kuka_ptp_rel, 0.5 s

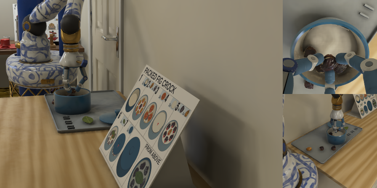R joints -46 48 -50 94 42 58 77, 546 103 893, -1 0 -100, -10 -100 0, 24, tips 0 -20 146, 17 10 146, -18 10 146. Torso joints 527. Base. Camera 2337 -142 1341, -93 27 -25, 28 96 1

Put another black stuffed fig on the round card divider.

PTP_REL {A1 -0.30, A2 1.36, A3 -0.67, A4 0.04, A5 1.84, A6 -0.13, A7 -0.83}
GRIP(9.7)
SET_index({index_x 1.8, index_y 0.4, index_z 1.0})
SET_middle({middle_x -1.0, middle_y 0.8, middle_z 0.4})
